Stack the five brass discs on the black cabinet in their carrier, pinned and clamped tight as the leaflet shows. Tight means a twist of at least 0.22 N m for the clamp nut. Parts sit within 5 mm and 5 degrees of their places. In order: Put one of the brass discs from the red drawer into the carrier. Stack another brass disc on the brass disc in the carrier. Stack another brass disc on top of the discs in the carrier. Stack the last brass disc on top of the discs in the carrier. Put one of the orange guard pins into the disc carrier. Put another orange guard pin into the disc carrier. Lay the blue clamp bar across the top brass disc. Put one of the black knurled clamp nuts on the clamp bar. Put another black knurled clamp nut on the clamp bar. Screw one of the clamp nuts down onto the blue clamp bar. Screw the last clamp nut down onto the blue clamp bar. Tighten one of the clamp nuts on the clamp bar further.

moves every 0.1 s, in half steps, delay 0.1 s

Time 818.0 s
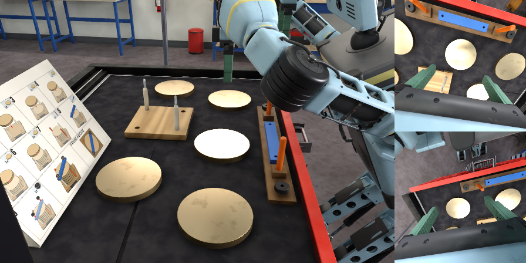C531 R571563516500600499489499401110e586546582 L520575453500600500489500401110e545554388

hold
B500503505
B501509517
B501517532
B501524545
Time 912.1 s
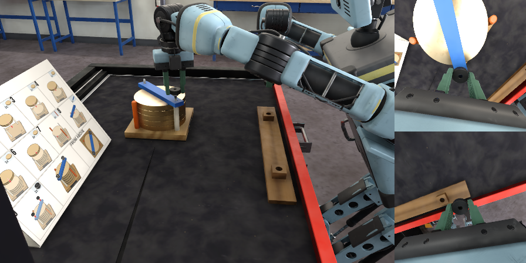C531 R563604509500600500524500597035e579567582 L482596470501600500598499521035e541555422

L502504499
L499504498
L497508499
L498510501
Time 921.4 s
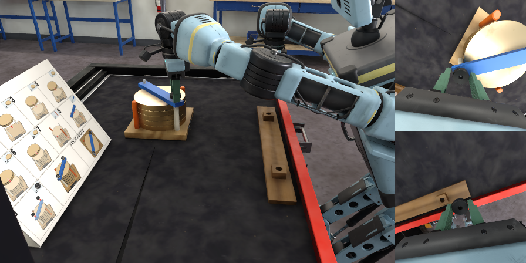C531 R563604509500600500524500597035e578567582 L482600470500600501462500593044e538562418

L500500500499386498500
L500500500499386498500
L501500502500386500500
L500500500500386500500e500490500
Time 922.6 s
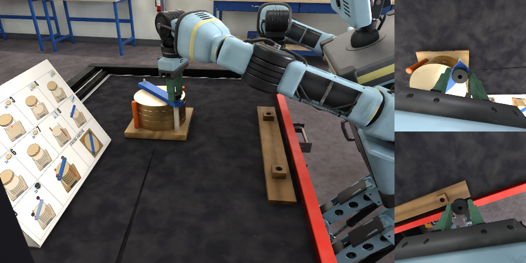C531 R563604509500600500524500597035e578567582 L482600470501600500486500401044e539559419

L499500498500382500500
L499502498501380497500e504498502
L500500500500380500500
L501498502500382500500
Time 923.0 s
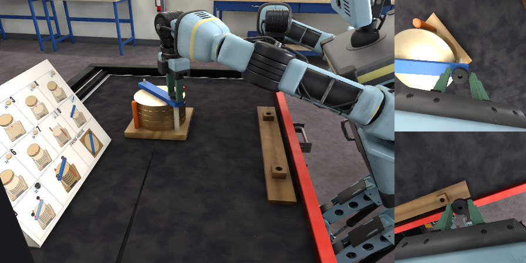C531 R563604509500600500524500597035e578567582 L482600470500600500569500427044e539558419

L500498500500382500500e503490501
L500500500499382498500
L500500500500382500500
L500502500500422500500
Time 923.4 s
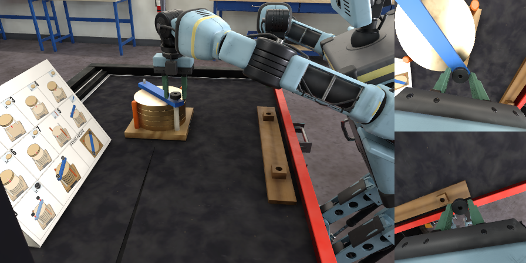C531 R563604509500600500524500597035e578567582 L482600470501600500600499497044e540556420

L499498498500468500500
hold
hold
L501500502500552500478e503498501
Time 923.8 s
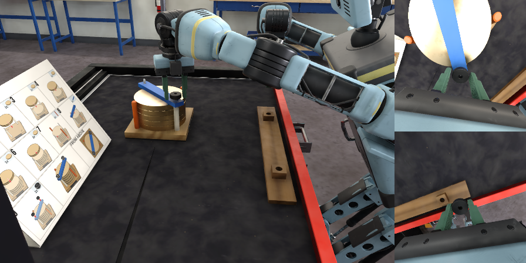C531 R563604509500600500524500597035e578567582 L482600470500600500598500522044e540556419

L500500500500600500500
L500500500501618502500
L500500500501620502500e498502497
L500500500500620500500
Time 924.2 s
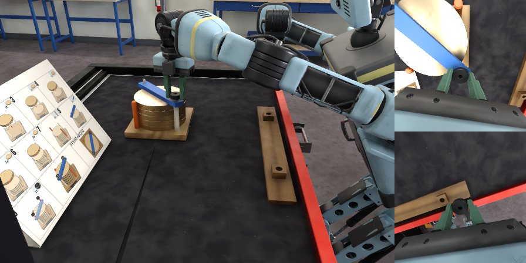C531 R563604509500600500524500597035e578567582 L482600470500600501588500453035e539557419

L500500500500618500500
L500500500501620502500
L502500499501620502500e498502492
L502500499501620502500
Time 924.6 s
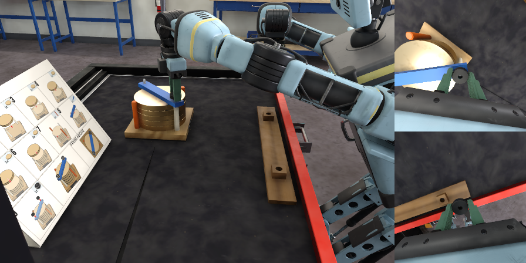C531 R563604509500600500524500597035e578567582 L482600470500600500508500400035e539559419

L502502499500620500500
L502502499502618499500e499504498
L502502499502618499500
L502502499500616500500
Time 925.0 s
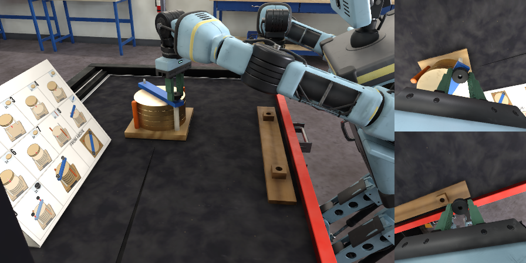C531 R563604509500600500524500597035e578567582 L482600470500600500427500432035e538560419

L502502499500616500500
L501502497500614500500e499500498
L501502497500614500500
L501502497500612500500
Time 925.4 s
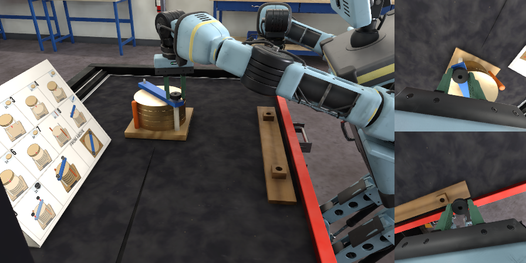C531 R563604509500600500524500597035e578567582 L482600470500600500401500512035e538560419

L499502498500612500500
L499502498500614500500e500504500
L499502498503614501500
L499502498503614501500
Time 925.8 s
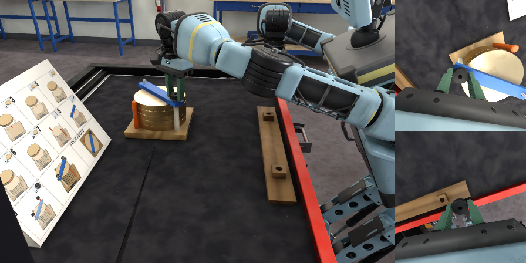C531 R563604509500600500524500597035e578567582 L482600470500600500435500576035e538561419

L499502498501614502500e500500493
L499502498501614502500
L499502498501612502500
L499502498500570500510
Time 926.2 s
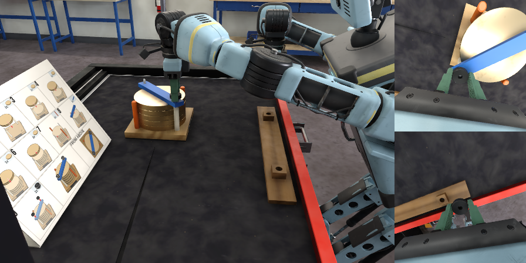C531 R563604509500600500524500597035e578567582 L482600470500600500525500597035e538562419

L499502498500482500509
L500502500500412500500e502494496
L500500500500388500500
L501498502500386500500
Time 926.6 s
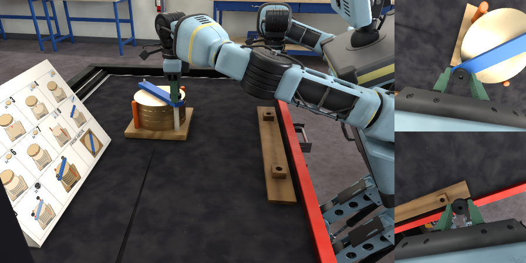C531 R563604508500600500524500597035e578567582 L482600470500600500482500598044e538562419

L501500502500388500500
L500500500500388500500e502494496
L500500500499386498500
L500498500499386498500
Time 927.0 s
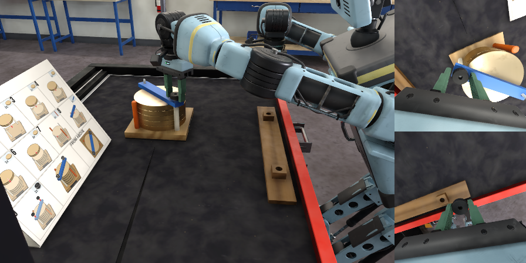C531 R563604509500600500524500597035e578567582 L482600470500600500414500551044e538561419

L501500502500386500500e502492499
L500500500500386500500
L499500498500386500500
L500500500500388500500
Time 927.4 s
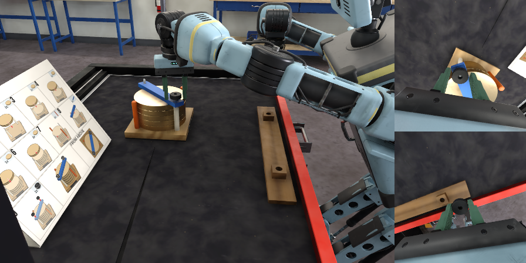C531 R563604509500600500524500597035e578567582 L482600470500600500402500478044e538560419

L500500500500388500500e502494499
L500500500501386497500
L501498502501386497500
L501500502500382500500e502492499
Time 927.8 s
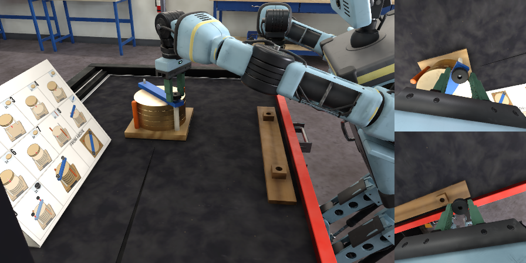C531 R563604509500600500524500597035e578567582 L482600470501600501462501408044e538560419

L500500500500380500500
L499500498500382500500
L500502500499380498500e505494504
L500500500499380498500
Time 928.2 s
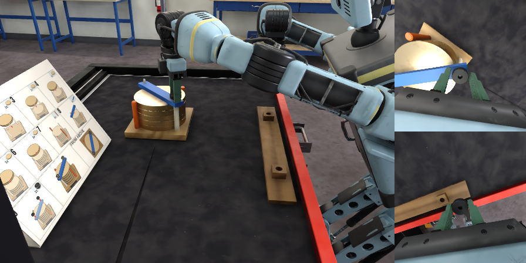C531 R563604508500600500524500597035e578567582 L482600470500600500549500413044e539558419

L500498500500382500500
L500500500500382500500e503492498
L499500498500382500500
L500498500500382500500
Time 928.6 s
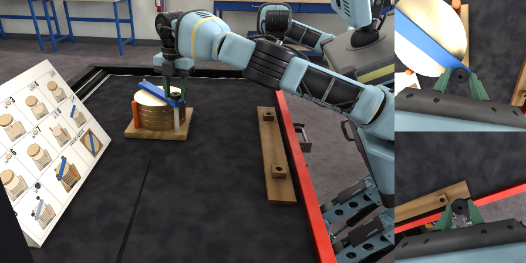C531 R563604509500600500524500597035e578567582 L482600470500600500599500483044e540557419

L500500500500416500500
L500500500500464500500
hold
hold
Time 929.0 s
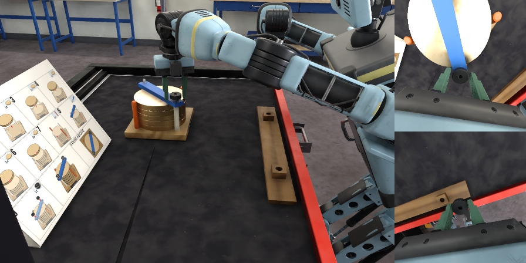C531 R563604509500600500524500597035e578567582 L482600470500600500598500522044e540557419

L500500500500550500478e501498502
L500500500500600500500
L500500500500618500500
L500500500500620500500e501504497
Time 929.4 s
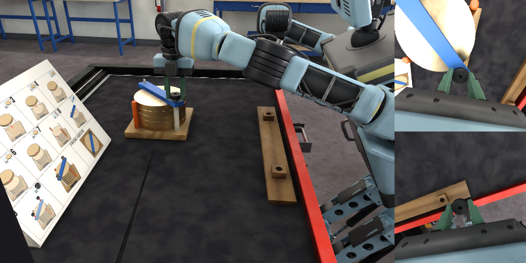C531 R563604509500600500524500597035e578567582 L482600470500600500593500464033e539557419

L500500500501620502500
L500500500500620500500
L500500500502620499500
L502500499502618499500e499502498
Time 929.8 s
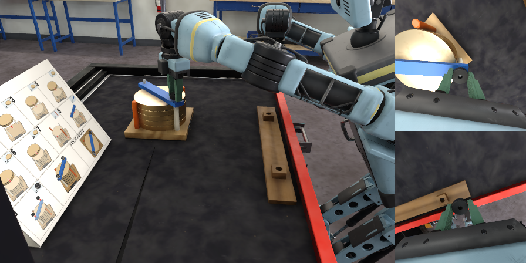C531 R563604509500600500524500597035e578567582 L482600470500600500529500404033e539559419

L502500499501618502500
L502500499501620502500
L502500499500620500500
L502500499500618500500e499500503
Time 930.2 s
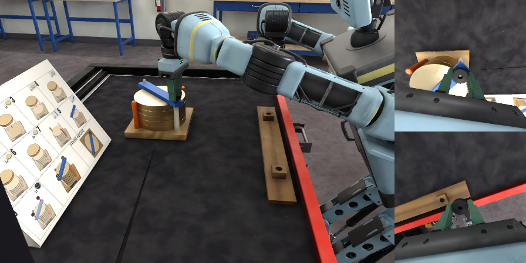C531 R563604509500600500524500597035e578567582 L482600470500600501444501417033e538560418

L502500499500618500500
L502500499500614500500
L501500497500614500500
L501500497501614502500e496502498
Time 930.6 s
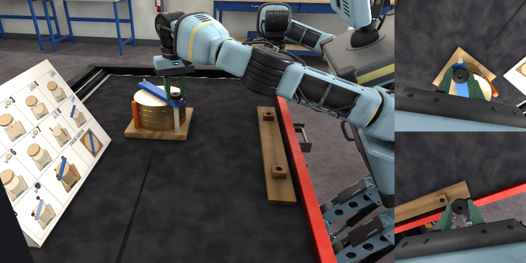C531 R563604509500600500524500597035e578567582 L482600470501600501400501490033e538561419

L501500497501614502500
L499500498501612502500
L499500498501614502500e501502497
L499500498501614502500
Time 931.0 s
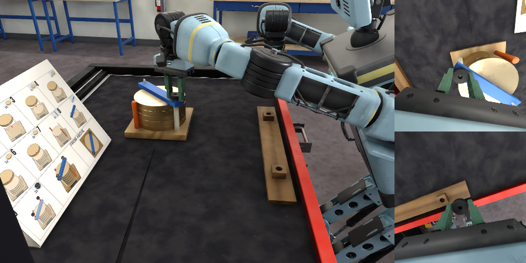C531 R563604509500600500524500597035e578567582 L482600470501600500427501569033e538562419

L499500498501612502500
L499500498501612502500
L499500498503614501500e500500496
L499500498503614501500
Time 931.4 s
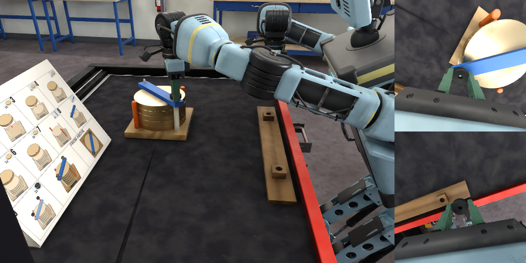C531 R563604509500600500524500597035e578567582 L482600470501600500504500600033e538562419

L499500498503570501511
L499500498503482501500
L500500500502414499500e501494497
L501500502499390498500
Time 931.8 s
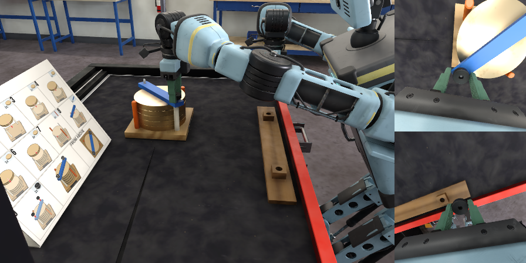C531 R563604508500600500524500597035e578567582 L482600469500600501504499600044e537562418

L502500503500386500500
L501502502500386500500
L499500498499386498500e504496500
L500500500499386498500
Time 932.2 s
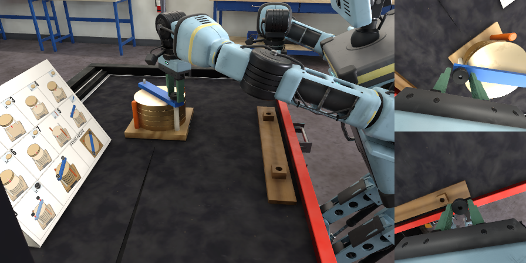C531 R563604509500600500524500597035e578567582 L482600470500600501427500568044e538562418

L501498502500386500500
L500500500500386500500e502490499
L499502498499386498500
L500500500499386498500
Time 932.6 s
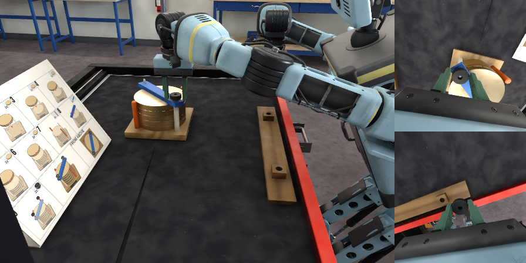C531 R563604509500600500524500597035e578567582 L482600470500600500401500489044e538560418

L501500502500394500478
L500500500500472500500
L500500500500562500500e501498502
L500500500500608500500
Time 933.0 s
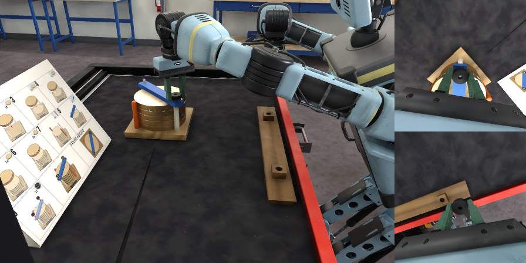C531 R563604509500600500524500597035e578567582 L482600470500600500405500469033e538560419

L500500500500620500500
L500500500501618502500
L500500500501614502500e500498496
L500500500501614502500
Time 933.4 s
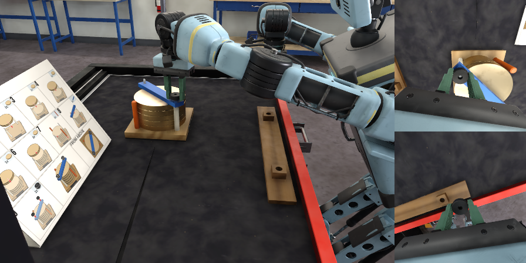C531 R563604509500600500524500597035e578567582 L482600470500600500415500553033e538561419

L500500500501614502500
L500500500503614501500
L500500500503612501500
L500500500501614502500e500500496
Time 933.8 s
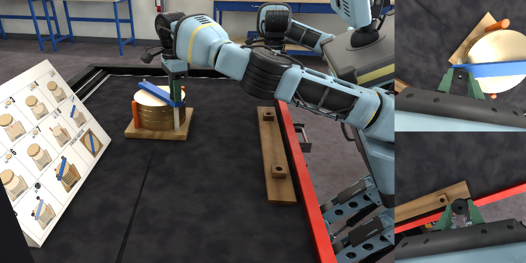C531 R563604509500600500524500597035e578567582 L482600470501600500485500599033e537563419

L502500499503614501500
L502500499503588501500
L502500499502542499500
hold
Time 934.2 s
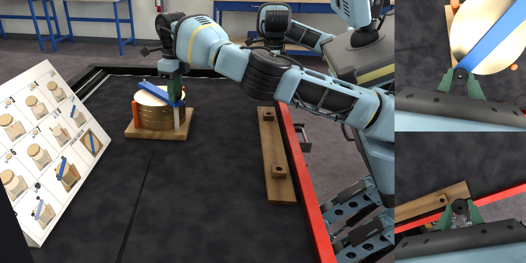C531 R563604509500600500524500597035e578567582 L482600470500600500544500590033e537563419

hold
L502500499502500499500
L502500499502500499524
hold
hold
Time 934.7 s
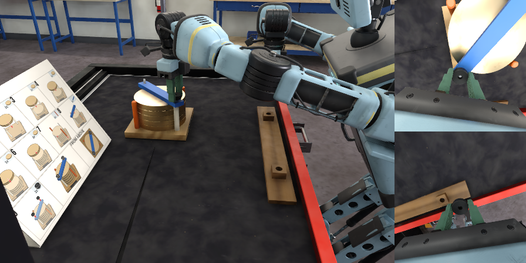C531 R563604509500600500524500597035e578567582 L482600470500600500545500589035e537563419

hold
hold
hold
L500492500
L500480500
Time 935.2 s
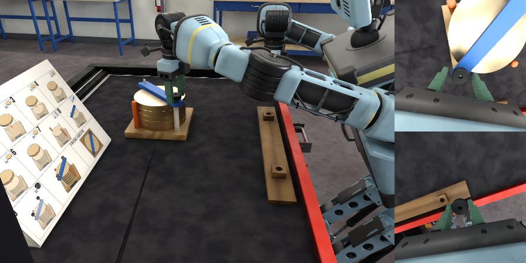C531 R563604509500600500524500597035e578567582 L482600470501600501545499589057e537563419

L510470496504488502500
L526466489510468505500e497474434
L538464482514454508500
L546468476516448507500
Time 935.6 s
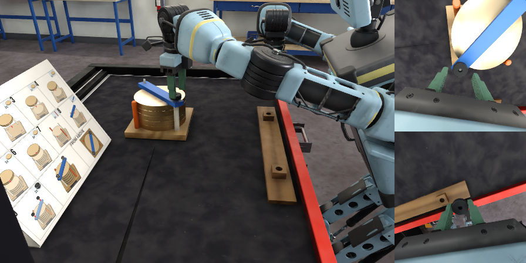C531 R563604509500600500524500597035e578567582 L485595469498600504535497594057e538560413

L554476474515444509500
L561482472516442511500
L569482467516438514500e525482403
L575480461515434517500e533472412
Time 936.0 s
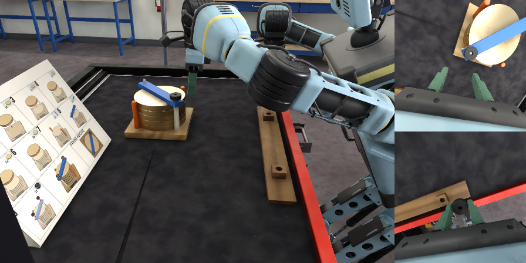C531 R563604509500600500524500597035e578567582 L498589462485598513489485598057e541555386

L555484471510452513500
L523494488505480504500
hold
hold
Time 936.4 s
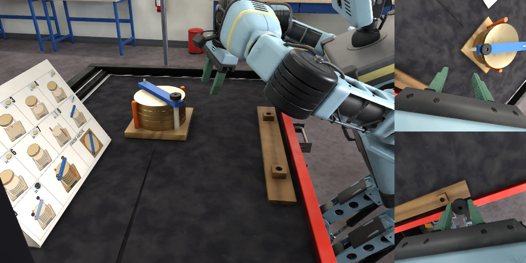C531 R563604509500600500524500597035e579567582 L507586458474595514464477590057e544553378

hold
B500500504
B500501512
B500502524
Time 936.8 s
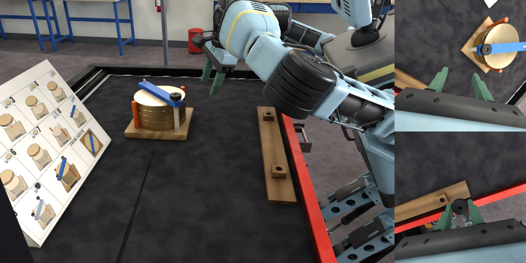C531 R562604508500600500523500597035e577567581 L507586456474596514464477590057e545553377

B501502536
B501503546
B501503555
B501504562
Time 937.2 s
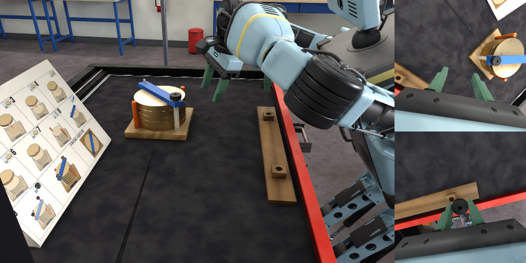C531 R557604497500600500512500599035e561567570 L508586439473596510453477585057e557553363

B501504569
B501505574
B501505577
B501505578
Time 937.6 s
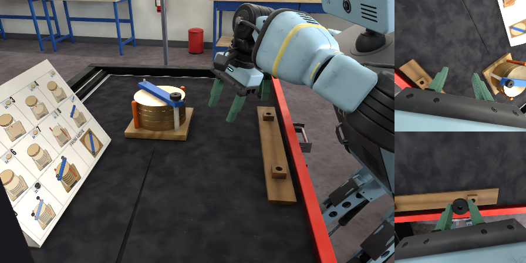C531 R551604476500600500490500600035e539567547 L516586409471596504436477574057e581553344

B501505577
B501505575
B501504571
B501504565
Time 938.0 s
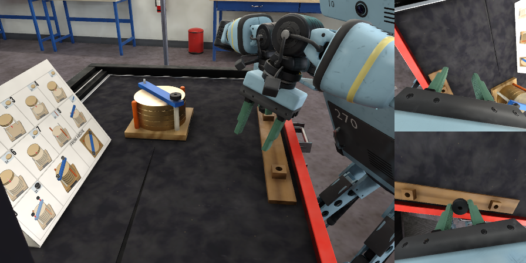C531 R550604455500600500470500595035e525567526 L529586382471596498423477559057e602553334

B501504557
B501503548
B501502538
B500502528
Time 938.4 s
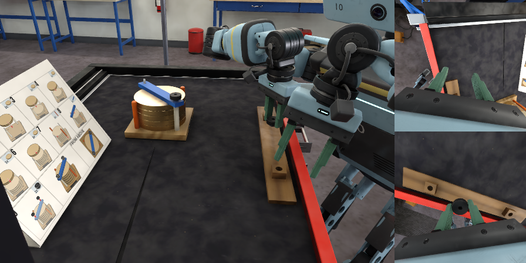C531 R553604435500600500452500588035e514567498 L546586360471596493413477543057e628553326

B500501517
hold
hold
hold
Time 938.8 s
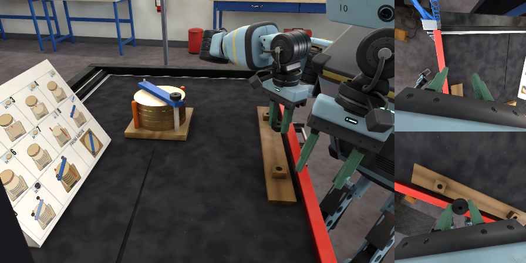C531 R554604431500600500449500586035e513567494 L551586355472596492411477539057e632553325

hold
hold
R465488526500506500500e503486547
R429474553500514500500e505482593
